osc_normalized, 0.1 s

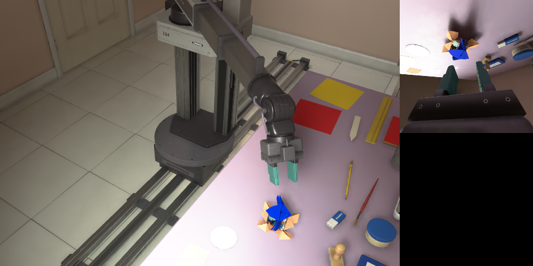R 639 706 868, 33 36 -87, -74 68 0, 40. Base. Camera 1357 907 1615, -64 -41 -64, -55 84 1

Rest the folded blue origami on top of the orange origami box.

[-0.001, 0.000, -0.022, -0.003, 0.003, 0.000, 0.15, 0.000, 0.000, 0.000]
